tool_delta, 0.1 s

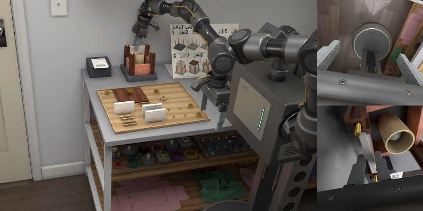R -63 833 1983, -25 97 -8, 31 -1 -95, 20. L 226 675 1062, 0 100 0, -33 0 94, 110. Base. Camera 982, 4 52 85, 100 -8 0

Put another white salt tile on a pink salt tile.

R487507459500501500500 L500499500 B500500500
